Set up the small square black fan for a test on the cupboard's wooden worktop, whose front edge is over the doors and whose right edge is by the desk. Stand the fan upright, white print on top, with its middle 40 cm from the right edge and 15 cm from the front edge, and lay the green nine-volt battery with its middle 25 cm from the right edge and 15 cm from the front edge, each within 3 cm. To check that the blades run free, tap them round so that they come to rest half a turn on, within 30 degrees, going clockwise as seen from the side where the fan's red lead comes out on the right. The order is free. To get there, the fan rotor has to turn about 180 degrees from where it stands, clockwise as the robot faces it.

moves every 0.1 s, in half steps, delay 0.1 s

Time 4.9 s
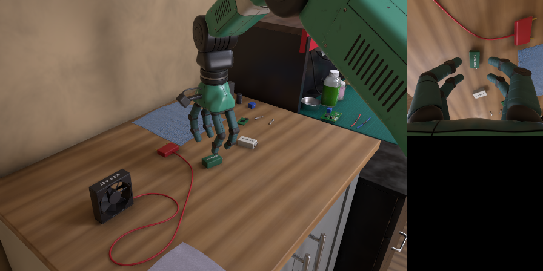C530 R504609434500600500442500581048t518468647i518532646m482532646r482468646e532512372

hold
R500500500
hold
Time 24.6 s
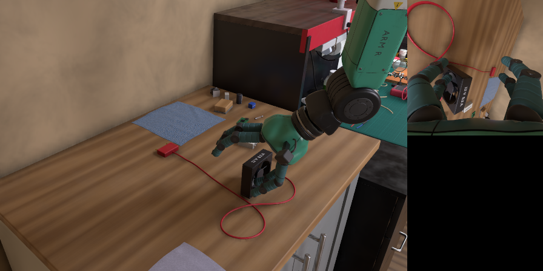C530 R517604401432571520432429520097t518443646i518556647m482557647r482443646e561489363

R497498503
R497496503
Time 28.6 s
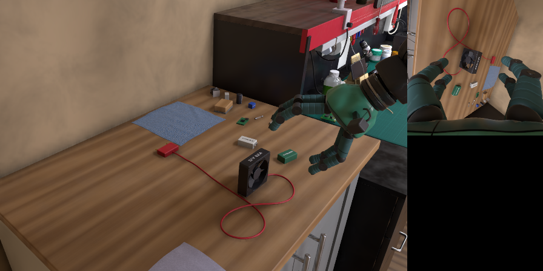C530 R543588398432571520432429520097t518443646i518556647m482557647r482443646e578478349

hold
hold
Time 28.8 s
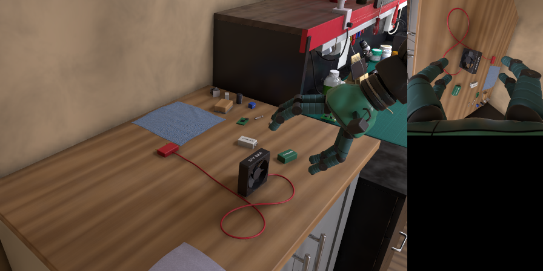C530 R543588398432571520432429520097t518443646i518556647m482557647r482443646e578478349

hold
hold
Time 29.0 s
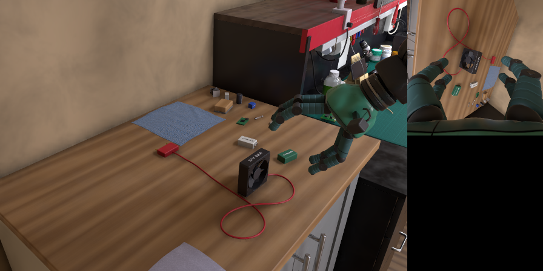C530 R543588398432571520432429520097t518443646i518556647m482557647r482443646e578478349

hold
hold
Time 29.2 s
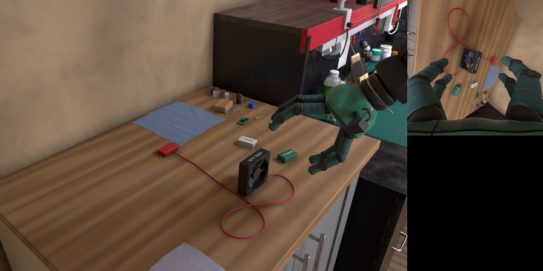C530 R543588398432571520432429520097t518443646i518556647m482557647r482443646e578478349

done
